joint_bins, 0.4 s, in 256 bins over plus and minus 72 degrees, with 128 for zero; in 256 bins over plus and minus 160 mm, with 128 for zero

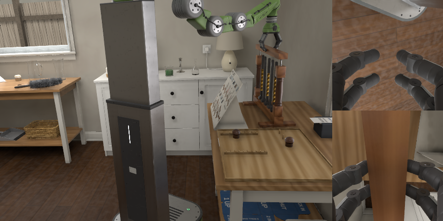R joints 22 54 28 30 121 147 -23, 643 -423 1166, 0 0 -100, -54 84 0, 39, tips 19 -27 146, 18 28 146, -18 28 146, -18 -27 146. L joints 49 -15 1 56 144 68 144, 75 287 606, -36 -2 -93, -88 -33 34, 20, tips 18 18 146, 18 -18 146, -18 -18 146, -18 18 146. Torso joints 841. Base. Camera -1163 -929 1402, 77 55 -31, 56 -82 -5

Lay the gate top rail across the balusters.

128 128 127 129 129 127 129 50 128 128 128 128 128 128 128 128 128 128 128 128 128 128 128 128 128 128 128 41 128 128 128 128 128 128 128 128 128 128 128 128 128 128 128 128
